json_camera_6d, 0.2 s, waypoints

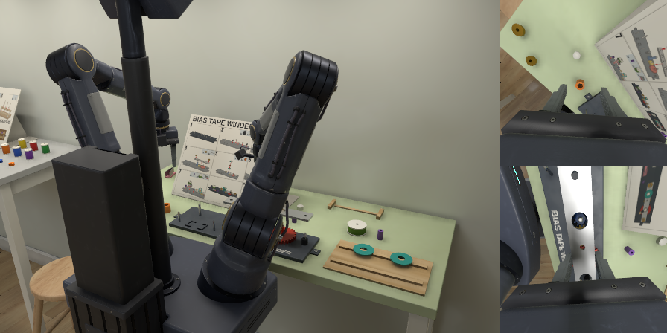R 48 114 1227, 3 93 36, 48 -33 81, 40. L -289 -7 1425, 2 93 37, 96 -12 25, 61. Base. Camera 663, -2 -93 -37
{"right": {"position": [0.048, 0.114, 1.227], "rotation": [-0.877, -0.155, 0.456, 0.481, -0.331, 0.812], "gripper": 0.040}, "left": {"position": [-0.289, -0.007, 1.425], "rotation": [-0.279, -0.351, 0.894, 0.960, -0.122, 0.251], "gripper": 0.061}, "base": [0.000, 0.000, 0.000]}

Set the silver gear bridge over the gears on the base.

{"right": {"position": [0.049, 0.139, 1.238], "rotation": [-0.875, -0.156, 0.459, 0.484, -0.329, 0.811], "gripper": 0.030}, "left": {"position": [-0.289, -0.007, 1.425], "rotation": [-0.279, -0.350, 0.894, 0.960, -0.122, 0.251], "gripper": 0.061}, "base": [0.000, 0.000, 0.000]}
